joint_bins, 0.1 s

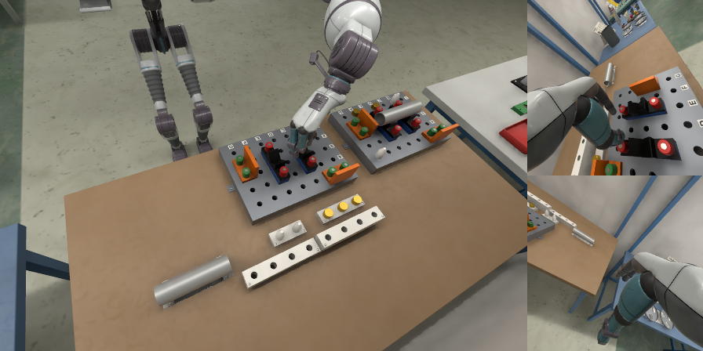R joints 94 89 -30 131 -95 86 -139, 543 -404 315, 0 0 -100, 100 0 0, 119, tips 21 -14 152, 30 130 154, 6 130 155. L joints 130 55 -96 89 111 -53 -39, 837 266 154, 14 2 -99, -44 90 -4, 24, tips 21 -28 153, 22 -89 155, 9 -54 92. Torso joints 354. Base. Camera 1169 -41 674, -45 27 -85, 38 92 9

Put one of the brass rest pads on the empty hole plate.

128 128 128 128 128 127 128 255 128 128 128 128 128 128 128 128 128 126 124 130 114 131 126 123 51 128 128 128 128 128 128 128 128 128 129 128 128 128
